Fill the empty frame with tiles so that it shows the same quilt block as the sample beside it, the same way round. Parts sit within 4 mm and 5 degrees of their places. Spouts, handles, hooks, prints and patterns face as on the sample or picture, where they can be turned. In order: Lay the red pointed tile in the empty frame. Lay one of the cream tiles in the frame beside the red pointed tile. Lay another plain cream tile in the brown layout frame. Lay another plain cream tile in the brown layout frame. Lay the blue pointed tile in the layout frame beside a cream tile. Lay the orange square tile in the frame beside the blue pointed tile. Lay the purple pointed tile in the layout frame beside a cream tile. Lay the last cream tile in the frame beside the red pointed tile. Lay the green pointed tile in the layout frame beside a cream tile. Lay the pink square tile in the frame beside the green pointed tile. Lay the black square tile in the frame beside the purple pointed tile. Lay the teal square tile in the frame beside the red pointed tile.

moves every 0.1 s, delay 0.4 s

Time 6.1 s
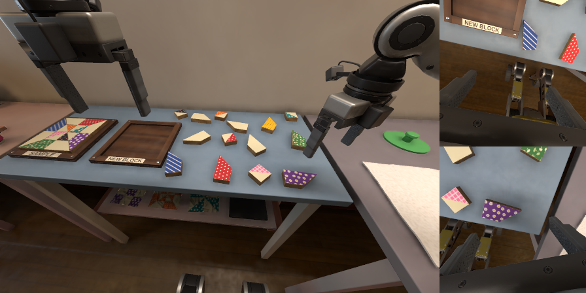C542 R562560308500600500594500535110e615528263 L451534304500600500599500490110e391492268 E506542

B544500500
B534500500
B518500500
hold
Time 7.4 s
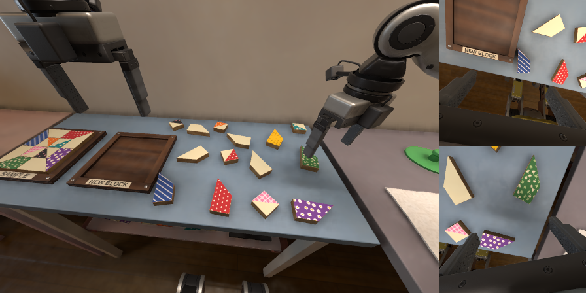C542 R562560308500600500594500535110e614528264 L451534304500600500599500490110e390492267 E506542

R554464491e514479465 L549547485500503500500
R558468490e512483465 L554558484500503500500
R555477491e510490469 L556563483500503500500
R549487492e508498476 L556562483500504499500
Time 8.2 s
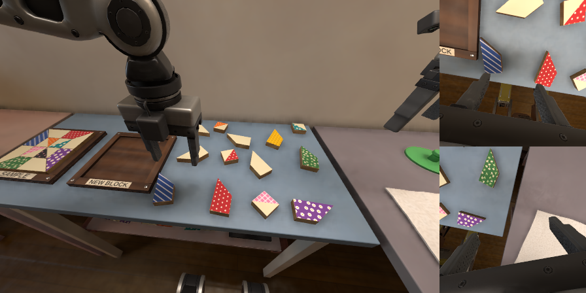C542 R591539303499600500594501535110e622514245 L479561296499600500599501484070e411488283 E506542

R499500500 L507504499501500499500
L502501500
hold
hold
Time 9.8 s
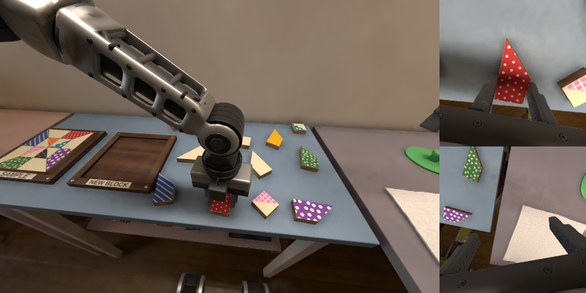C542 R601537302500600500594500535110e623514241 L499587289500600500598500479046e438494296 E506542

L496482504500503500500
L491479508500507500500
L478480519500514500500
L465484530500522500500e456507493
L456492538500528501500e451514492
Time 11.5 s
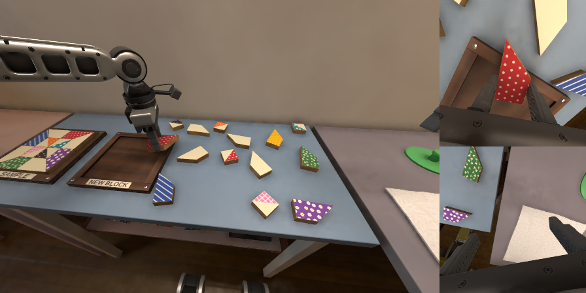C542 R601537302500600500594500534110e623514241 L448576333501600500519500402045e395510285 E506542

hold
hold
hold
hold
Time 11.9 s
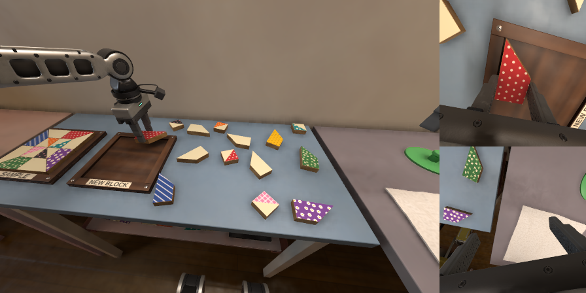C542 R601537302500600500594500535110e623514241 L435579344501600500491500400045e394513286 E506542

L500501501
L500505501
L500509500
L500511500
L500511500
L501508501
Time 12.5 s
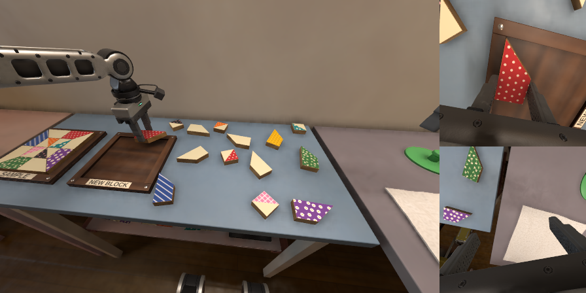C542 R601537302500600500594500535110e623514241 L435579345500600500490500401045e394513286 E506542

L501506501
L501503501
L501501500500500499510
L500500500500500499508
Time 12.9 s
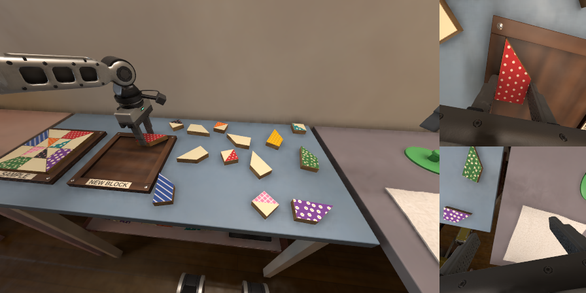C542 R601537302500600500594500535110e623514241 L435584345500600500490500401045e394515286 E506542

hold
L500500500
hold
hold
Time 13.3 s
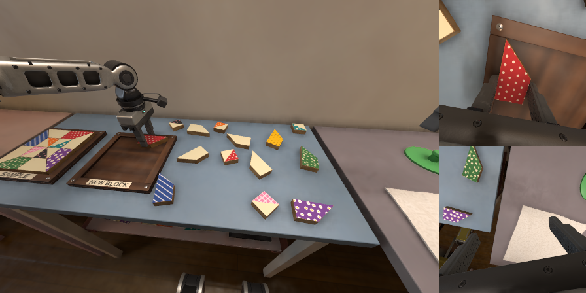C542 R601537302500600500594500535110e623514241 L435585345500600500490500401045e394516287 E506542

L500494500500500500504
L501488500500500500517
L505482500
L512480500500501501500
L529481501500502501500e517487509
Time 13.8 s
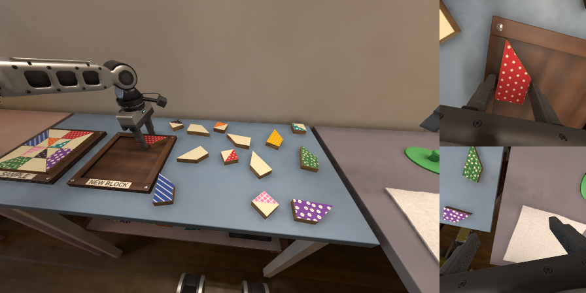C542 R601537302500600500594500535110e623514241 L435585345501600500490500401055e394516287 E506542

L545485501500503500500e527486516
L556492501500504500500e534490520
L562497501500504500500e540495523
L563501501500504500500e544497522
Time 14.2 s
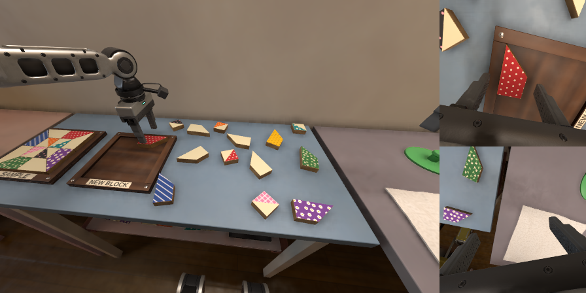C542 R601537302500600500594500535110e623514241 L439577345500600500489500401070e395514287 E506542

L564501501500504500500e547499520
L563500501500504500500e550501517
L563501501500504500500e552503513
L563503501500504500500e555506510
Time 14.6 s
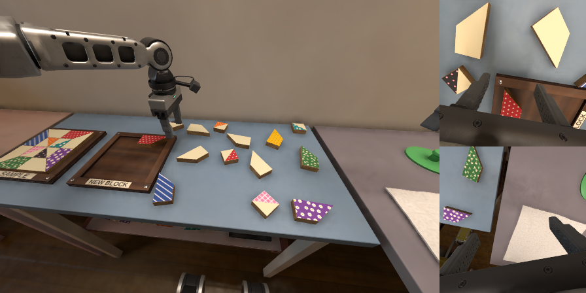C542 R601537302500600500594500535110e623514241 L464574345500600500483500401070e410509295 E506542

L563505501500504499500e556510507
L559509501500504499500e555514503
L551513501501503500500e551516499
L535511501501502500500
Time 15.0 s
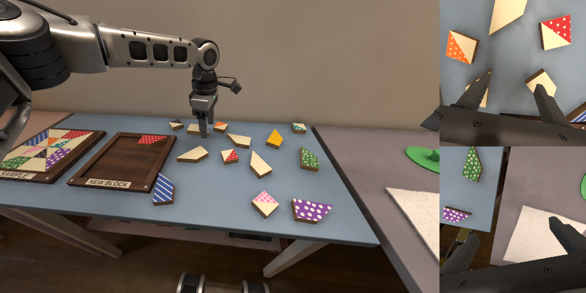C542 R601537302500600500594500534110e623514241 L491574346499600500477500403070e432509302 E506542

L518507501
L506503501
hold
hold
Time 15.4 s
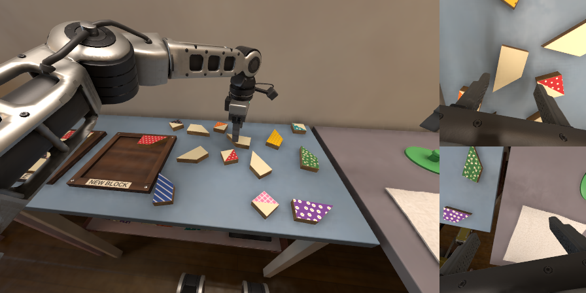C542 R601537302500600500594500534110e623514241 L515579346499600500472499404070e456515304 E506542

hold
L500506501
L500513501
L500516500
L500514500
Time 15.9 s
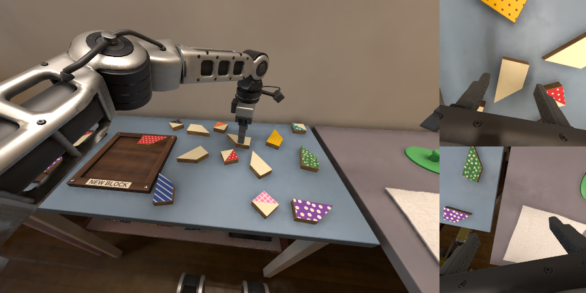C542 R601537302500600500594500535110e623514241 L518580346500600500472500404070e461517303 E506542

L500510500500500499500
L500506500500500499460
L500502501500500500460
L500500500500500500460
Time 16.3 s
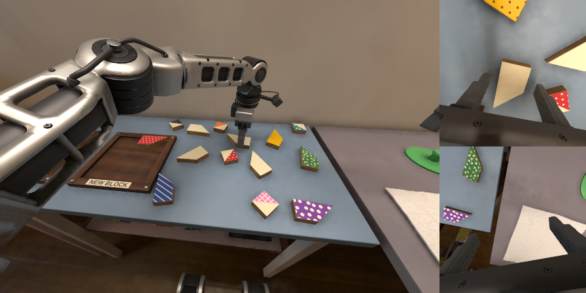C542 R601537302500600500594500535110e623514241 L518585346500600500472500404070e461520304 E506542

L500500500500500500490
L500499500500500500490
L500494500500500500490
L499488500
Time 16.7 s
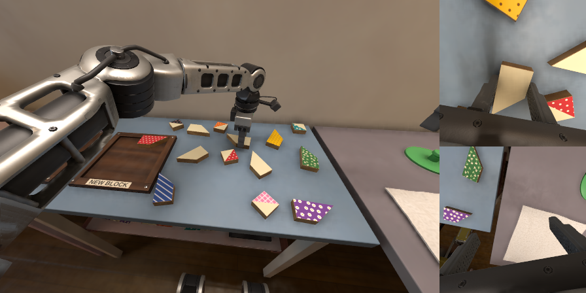C542 R601537302500600500594500535110e623514241 L518588346500600500472500404045e461522304 E506542

L494482500
L487478500e487482499
L471480500500499500500
L455484500500497500500
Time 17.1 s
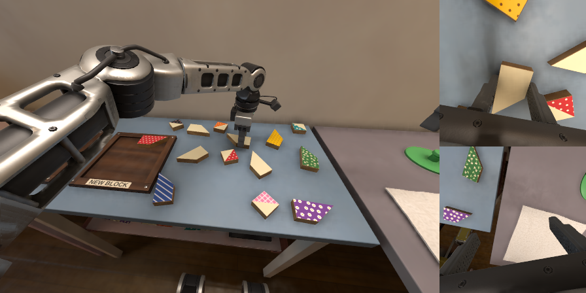C542 R601537302500600500594500535110e623514241 L518587346500600500472500404045e461521304 E506542

L443491500500497500500
L437497500499497500500e443490495
L435500500499497501500e446492491
L436501500499496501500e449496488
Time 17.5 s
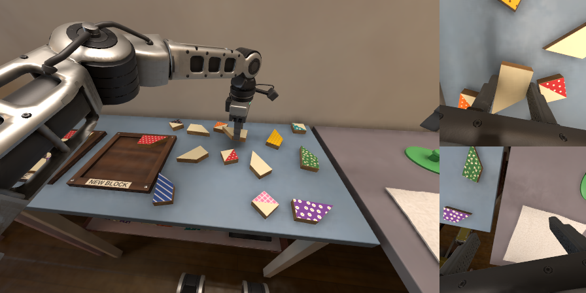C542 R601537302500600500594500535110e623514241 L512578346500600500473500404045e453514304 E506542

L436501500500496500500e450499485
L435500500500497500500e452501482
L435499500500497501500e456503480
L436501499499497501500e460504478
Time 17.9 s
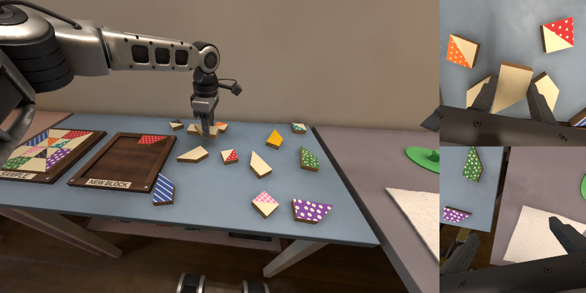C542 R601537302500600500594500535110e623514241 L486576346501600500477500403045e429510302 E506542

L436502500500497500500e463505477
L436502500500496500500e467506477
L441504500
L448506500500497501500
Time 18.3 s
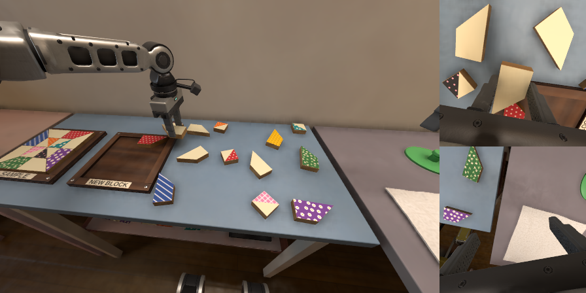C542 R601537302500600500594500535110e623514241 L457576346501600500483500402045e408510295 E506542

L465506500
L481504500
hold
L499500500
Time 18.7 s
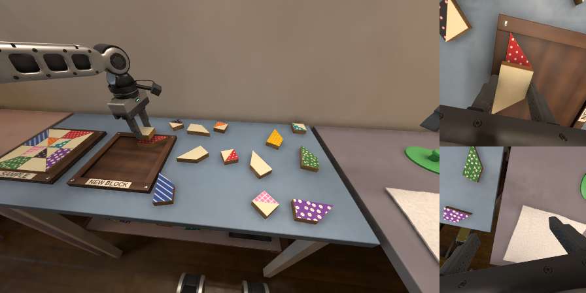C542 R601537302500600500594500535110e623514241 L430577346501600500487500401045e393513285 E506542

hold
hold
L500500499500499500500
L500501499
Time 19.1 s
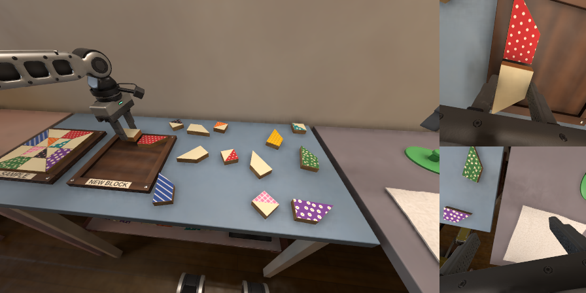C542 R601537302500600500594500534110e623514241 L420579346500600500489500401045e389516282 E506542

L499505499
L500510499
L500511500
L500510501
L500508501
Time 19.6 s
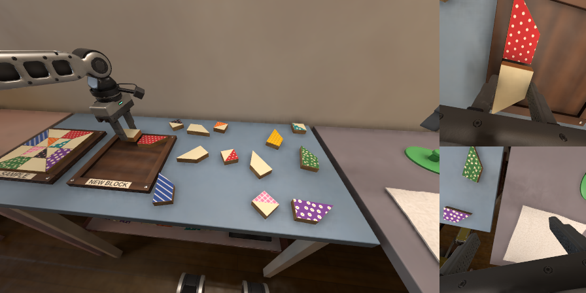C542 R601537302500600500594500535110e623514241 L420579346500600500490500401045e389516281 E506542

L500506501
L499503501
L499501501500500500510
L500500500500500500508
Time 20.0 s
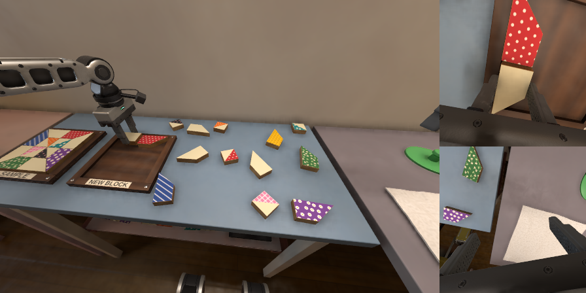C542 R601537302500600500594500535110e623514241 L420584346500600500490500401045e389517282 E506542

hold
L500500500
hold
hold
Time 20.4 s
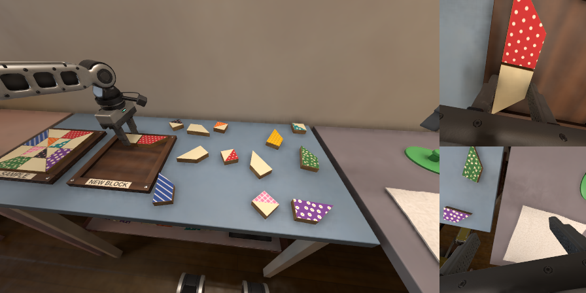C542 R601537302500600500594500535110e623514241 L420585346500600500490500401055e389518282 E506542

hold
hold
L500494500500500500504
L501488500500500500517e501493499
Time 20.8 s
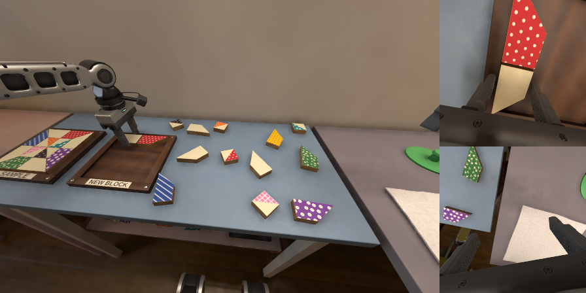C542 R601537302500600500594500535110e623514241 L420585346500600500490500401053e389518282 E506542

L505482502e504490501
L512480504
L528481510500501500500
L544485516500502500500
L556492519500503500500e539491529
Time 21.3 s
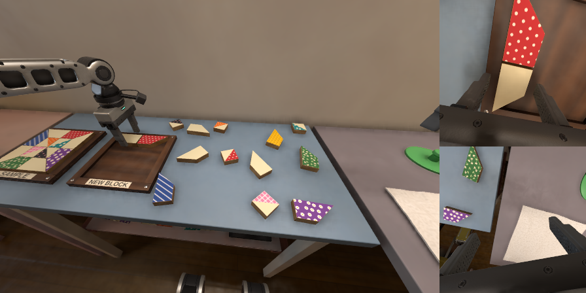C542 R601537302500600500594500535110e623514241 L420583347500600500490500401070e389517282 E506542

L561498521500503500500
L563501522500503500500
L562505522500503500500
L558510520500503499500e554509522
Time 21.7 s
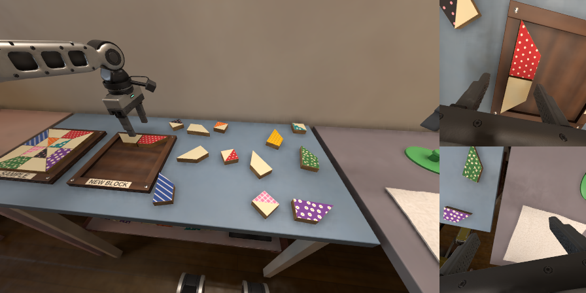C542 R601537302500600500594500535110e623514241 L431575351500600500488500401070e397513288 E506542

L551513517501503499500
L534510512501502500500
L518506507
L506503503
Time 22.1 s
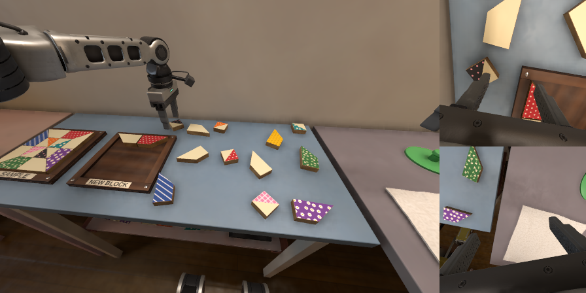C542 R601537302500600500594500534110e623514241 L458575360500600499484499401070e418513300 E506542

hold
hold
hold
hold
